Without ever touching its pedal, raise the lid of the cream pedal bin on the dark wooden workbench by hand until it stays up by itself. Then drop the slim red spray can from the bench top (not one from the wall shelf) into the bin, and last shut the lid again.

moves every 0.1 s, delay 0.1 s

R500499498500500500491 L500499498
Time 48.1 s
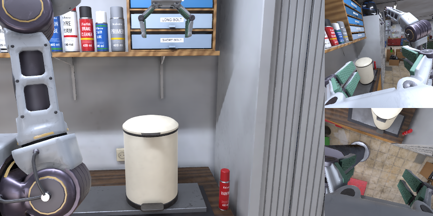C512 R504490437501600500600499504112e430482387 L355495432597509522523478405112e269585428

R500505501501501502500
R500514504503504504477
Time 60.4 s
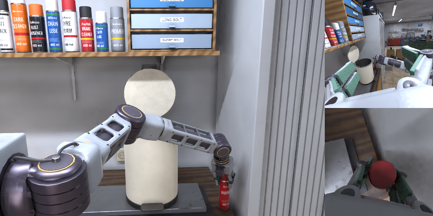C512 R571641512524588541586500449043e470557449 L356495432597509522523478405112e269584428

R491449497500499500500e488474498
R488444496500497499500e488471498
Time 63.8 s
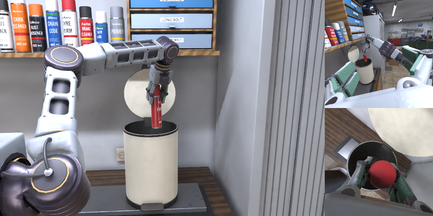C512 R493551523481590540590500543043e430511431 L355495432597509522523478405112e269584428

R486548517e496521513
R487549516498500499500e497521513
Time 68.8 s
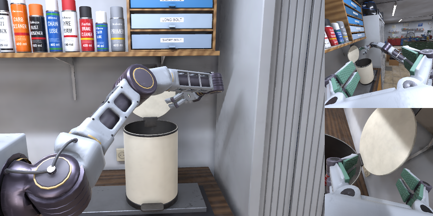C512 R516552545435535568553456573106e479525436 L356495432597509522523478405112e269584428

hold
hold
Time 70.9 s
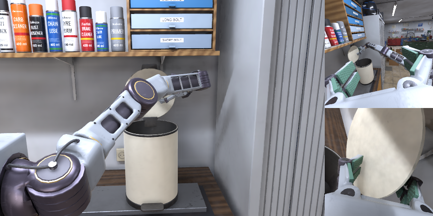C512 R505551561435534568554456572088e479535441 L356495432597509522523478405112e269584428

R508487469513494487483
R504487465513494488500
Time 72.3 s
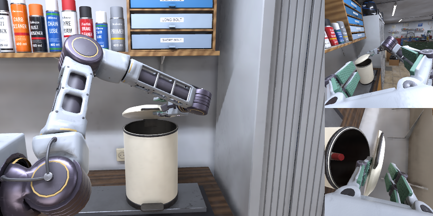C512 R498556504444523579504405530045e443504428 L355495432597509522523478405112e269585428

R478521465505500494500e491487485
R481522470504500494500e491495493
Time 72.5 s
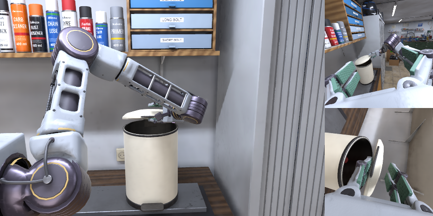C512 R494560497445522581499403526045e442500423 L355495432597509522523478405112e269584428

R486523480503499495500e499498497
R491522488503499495500e509497498
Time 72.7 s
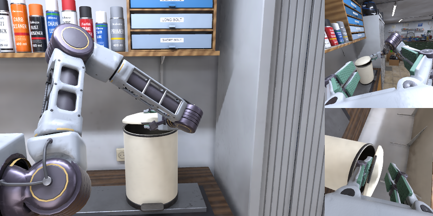C512 R490565491447522582495403523045e439498421 L355495431597509522523478405112e269585428

R496519494502499496500e510500502
R499513496502499497500
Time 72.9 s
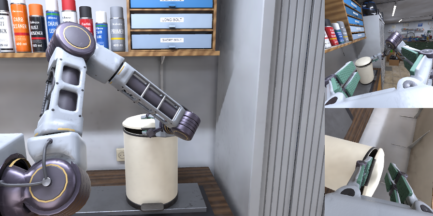C512 R489570490447522582492403521045e440497420 L355495432597509522523478405112e269585428

R500510497
R499507498500499499500
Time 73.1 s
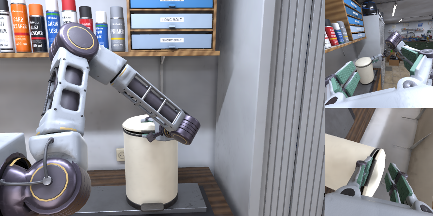C512 R489573489447522582490402520045e442497421 L355495432597509522523478405112e269585428

R499504498
R499502498501500499500
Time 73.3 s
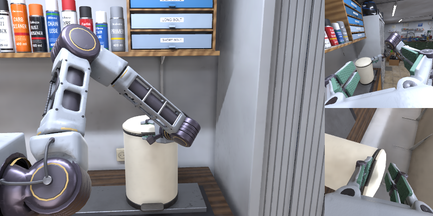C512 R488575489447522582489403520045e443498422 L356495432597509522523478405112e269585428

R500501498
R500501499
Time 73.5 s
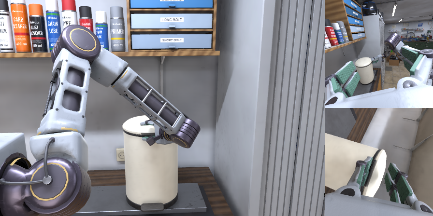C512 R488576489447522582489402519045e443499422 L355495432597509522523478405112e269585428

R500502499
R500503499500500499500
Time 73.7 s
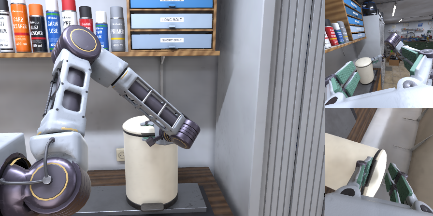C512 R488576489447522582489402519045e443499422 L355495431597509522523478405112e269585428

R500502498
R500502498501499499500
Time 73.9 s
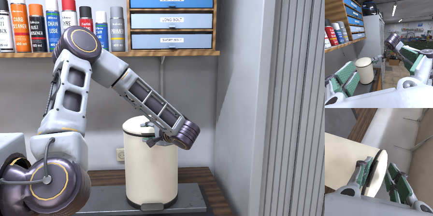C512 R488577489447522582488402519045e443499423 L355495431597509522523478405112e269585428

R499502498
R500502499
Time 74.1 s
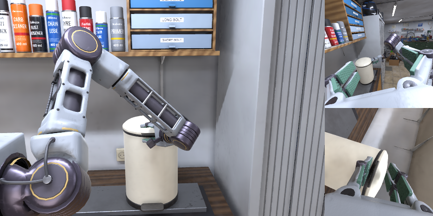C512 R488577489447522582488402518045e443500423 L355495432597509522523478405112e269585428

R500501499
hold
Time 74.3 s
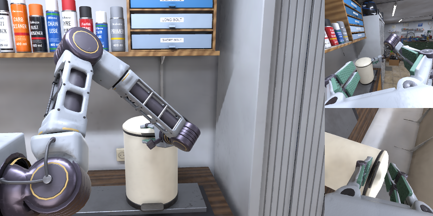C512 R488578489446522582487402518045e444500424 L355495432597509522523478405112e269585428

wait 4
R501498499
hold
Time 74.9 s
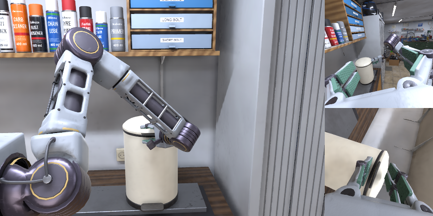C512 R488578489446522582487402518045e444500424 L355495432597509522523478405112e269585428

hold
R501499498500500500510
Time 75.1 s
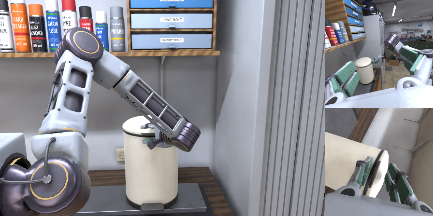C512 R489578489446522582487402518045e444500424 L355495432597509522523478405112e269585428

R504499492
R509498485500500500530
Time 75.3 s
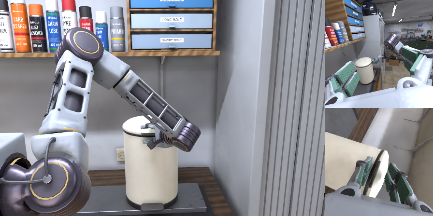C512 R489578489446522582487402518048e444500424 L355495432597509522523478405112e269585428

R515498476
R519498471500500500533e521494493
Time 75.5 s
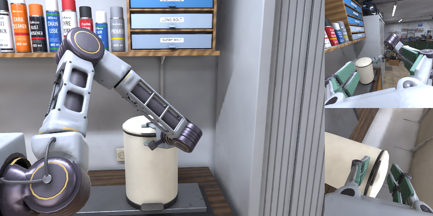C512 R490578486447522582487402518064e445500424 L355495432597509522523478405112e269585428

R520498469e531487482
R519498470501500500519e530488482
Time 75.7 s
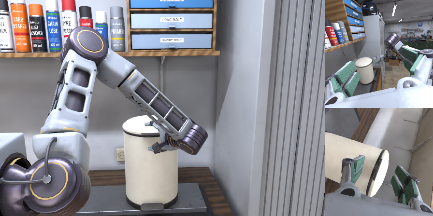C512 R494578481447522582487403518086e449499422 L355495432597509522523478405112e269585428

R515498476e520495491
R509499484e511500499
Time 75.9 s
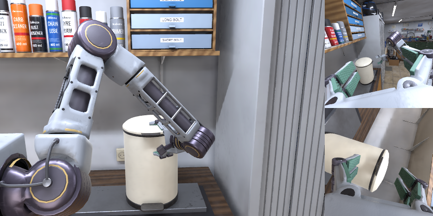C512 R497578476447522582487402518099e456496418 L355495432597509522523478405112e269585428

R504499493
hold
